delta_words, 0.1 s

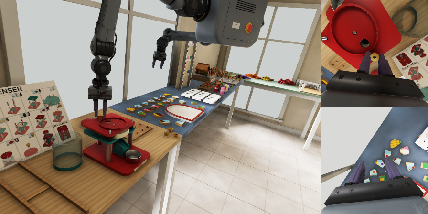R 7 270 1662, -10 93 36, 97 0 26, 57. L -224 375 836, 2 100 -1, -99 1 -17, 26. Base. Camera 550, 4 35 94, 99 -12 0

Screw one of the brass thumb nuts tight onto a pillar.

R right 0 L left 1 cw 26 close 12 B500500500
